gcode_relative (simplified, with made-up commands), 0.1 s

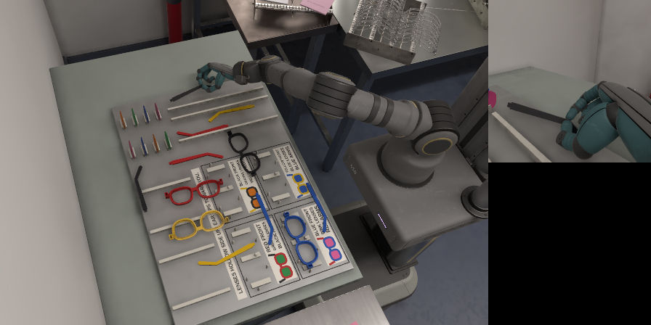R 471 -432 32, 73 10 -68, 27 -95 15, 0, tips 14 32 90, 15 48 91, 6 37 56. Base. Camera 755 419 1088, -25 -46 -85, -93 35 9

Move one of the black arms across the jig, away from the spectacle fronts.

G91 G1 X-0.1 Y-0.1 Z-0.9 A0.0 B0.0 C0.0 S0.4
